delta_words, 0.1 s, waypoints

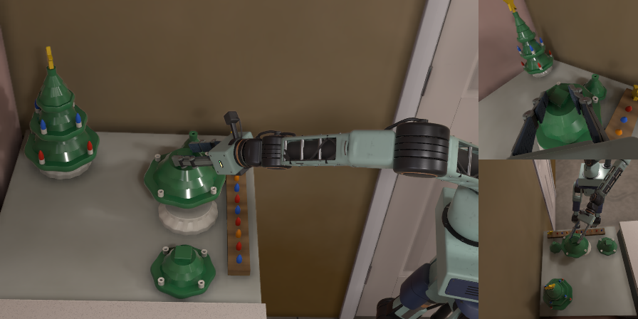R -51 1110 1229, -69 52 51, 60 0 80, 51. Camera 1269, 4 67 74, 100 -6 0

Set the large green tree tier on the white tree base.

R right 5 up 3 near 17 ccw 4 close 10
